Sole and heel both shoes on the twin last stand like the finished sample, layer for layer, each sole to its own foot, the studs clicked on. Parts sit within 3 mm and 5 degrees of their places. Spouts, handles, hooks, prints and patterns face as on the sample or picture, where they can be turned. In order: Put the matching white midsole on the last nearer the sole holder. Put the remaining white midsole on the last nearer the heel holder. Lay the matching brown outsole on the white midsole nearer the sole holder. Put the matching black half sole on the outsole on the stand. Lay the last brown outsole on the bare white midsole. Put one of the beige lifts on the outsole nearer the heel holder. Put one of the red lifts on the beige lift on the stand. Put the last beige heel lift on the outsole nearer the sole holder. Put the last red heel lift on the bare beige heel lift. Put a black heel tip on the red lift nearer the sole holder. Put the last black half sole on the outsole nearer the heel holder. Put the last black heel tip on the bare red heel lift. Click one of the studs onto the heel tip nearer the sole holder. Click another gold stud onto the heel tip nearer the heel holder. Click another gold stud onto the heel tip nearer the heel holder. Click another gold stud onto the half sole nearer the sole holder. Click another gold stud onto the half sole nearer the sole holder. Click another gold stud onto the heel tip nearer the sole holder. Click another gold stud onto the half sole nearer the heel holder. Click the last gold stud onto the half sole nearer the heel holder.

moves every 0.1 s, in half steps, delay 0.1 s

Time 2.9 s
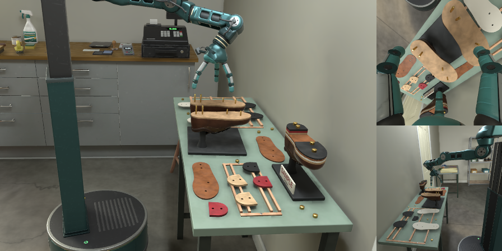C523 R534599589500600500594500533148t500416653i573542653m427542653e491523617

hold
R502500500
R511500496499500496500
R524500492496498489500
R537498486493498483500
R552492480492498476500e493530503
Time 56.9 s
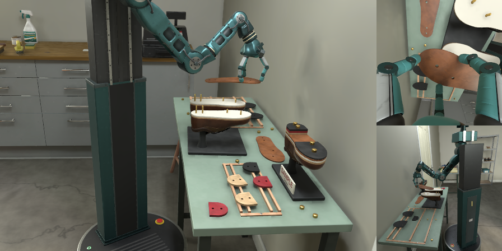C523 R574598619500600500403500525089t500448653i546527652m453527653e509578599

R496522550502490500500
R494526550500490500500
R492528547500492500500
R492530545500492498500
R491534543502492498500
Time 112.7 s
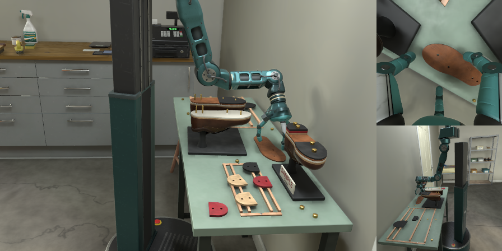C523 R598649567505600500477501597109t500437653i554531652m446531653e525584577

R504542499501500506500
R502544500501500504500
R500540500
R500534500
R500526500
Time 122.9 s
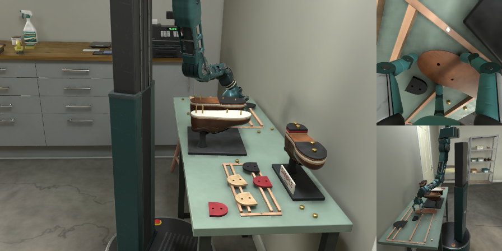C523 R562659655500600500401500484102t500440653i551529653m449529653e514584597

Rm499501500
hold
R500488500500498500500i499500500
R500474500500496500500
R494466499500488500500
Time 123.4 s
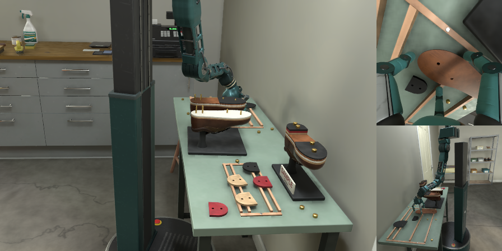C523 R562657655500600500401500483111t500437653i555532653m445532652e514584597

R486466498500476500500t500501500
R476474498500468500500t500505500i495497500m506497500
R465480500500466502500i492495500m509495500
R455488501500466502500i496498500m504498500
R449494500500466502500i496498500m504498500
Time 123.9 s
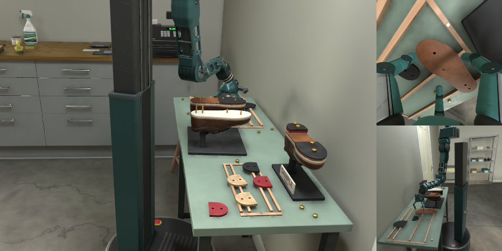C523 R557650655500600500408499460099t500441653i550529653m451529652e510586591

R441500498502464502500t500501500i497499500
R438502498501464504500t500502500
R432502495499466504500t500504500
R430502496502466502500t500499500
R430504494502466502500t500504500i493496500m507496500
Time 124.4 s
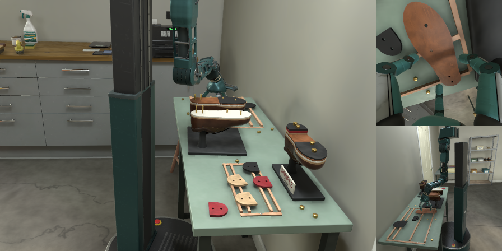C523 R540650655498600499426498433093t500444652i547527653m453527652e505587583

R431504490502468502500t500502500i499500500m501499500
R443504488500474502500t500505500i495497500m506497500
R459502489500482502500t500501500i503502500m497501500
R479502494500490502500
Rt500499500
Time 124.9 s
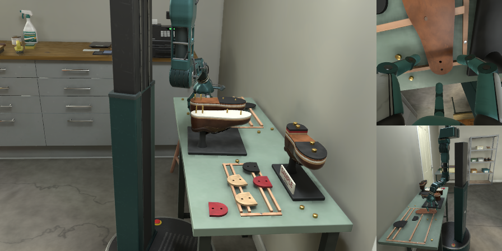C523 R526651652497600499443498418086t500447653i544525653m456525653e501588575

hold
R500500500
hold
R498508500502500500500
R496520501
R496532499
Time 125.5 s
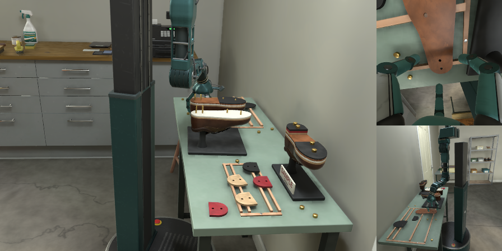C523 R525651652497600500444498417090t500447653i546527653m454527653e501588574

R498536500
R500534500
R500528502
R500516500
hold
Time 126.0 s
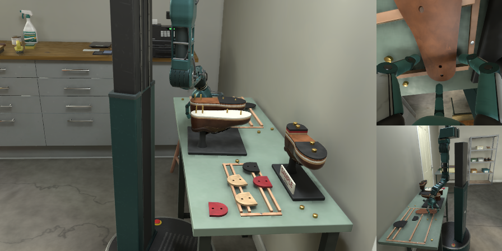C523 R524660652497600500444498417090t500447653i546527653m454527653e502588575

hold
R500500500t500504500i497498500m503498500
Rt500510500i492495500m508495500
Rt500503500i497498500m504498500
Rt500501500m501500500
Rt500502500i497498500m503499500
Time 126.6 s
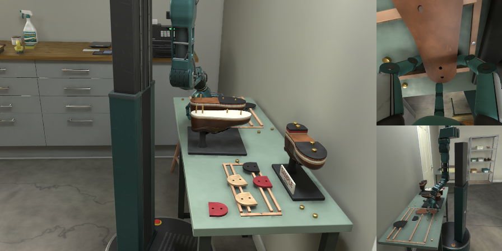C523 R524661652497600500444498417080t500452653i542524653m458524653e502588575

Rt500511499i488493498m512493498
Rt500518497i479488495m521488495
Rt500520495i476486493m523487493
R500498500i476486493m521488494
R500494500t500517496i475485493
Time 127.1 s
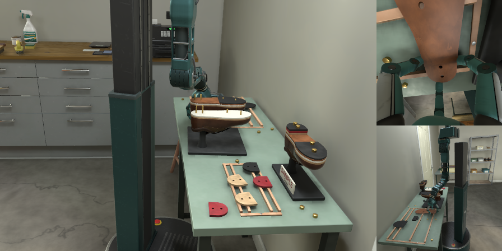C523 R524660652497600500444498417072t500456652i541524652m464521651e502588575

R500488500m516491496
R500482500i475485493m516491496
R500476498
R500470500
R500468500i476485493m516492496
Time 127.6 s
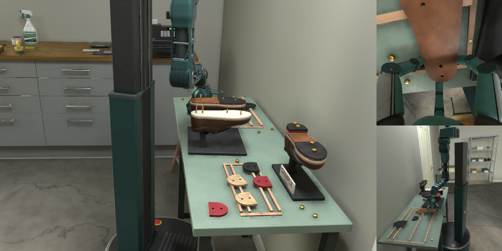C523 R524657652497600500444498417071t500456652i541524652m465520651e501588574

R500470500i476485493m516492496
R500476500i476485493m517492496
Ri476484493m517492496
Ri476484493m517493496
Ri476484493m517493496
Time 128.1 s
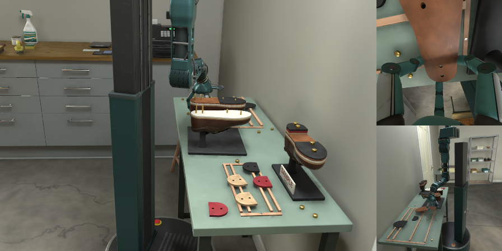C523 R524651652497600500444498417071t500456652i541524652m465520651e501588574

Ri476484493m517493496
R500494502i476484493m517493496
R503478507500498498500i477484493m517493496
R505460517i477484493m517494496
R510444538500496498500i477483493m517494496
R515436557500496498500i477483493m517494496
